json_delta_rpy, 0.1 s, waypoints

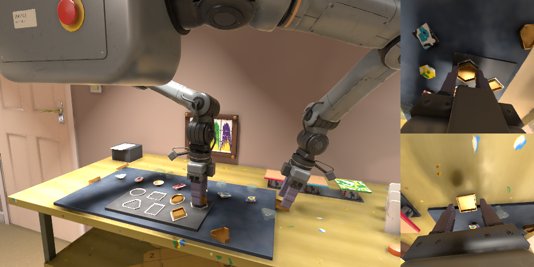R 390 -379 37, 0 29 -96, -99 -12 -3, 57. L 273 -123 50, 0 0 -100, -100 0 0, 44. Base. Camera -350 -341 387, 92 33 -20, 34 -94 2

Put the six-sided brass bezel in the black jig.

{"right": {"position": {"x": -0.5, "y": 5.2, "z": -13.8}}, "left": {"position": {"x": 0.1, "y": 0.5, "z": -10.0}, "rotation": {"roll": -0.2, "pitch": -0.1, "yaw": -0.9}, "grip": 0.38}, "base": {"forward": 0.0, "left": 0.1, "turn_left": 0.0}}
